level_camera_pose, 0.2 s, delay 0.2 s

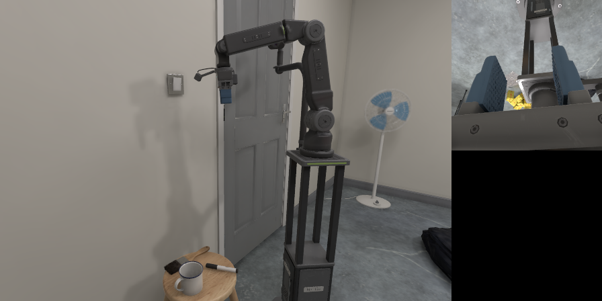R 0 21 943, 7 100 -4, -6 5 100, 50. Camera 1148, 0 22 97, 100 0 0
R500505486507600496494505600050

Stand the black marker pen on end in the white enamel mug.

R500530482511599493498507600050
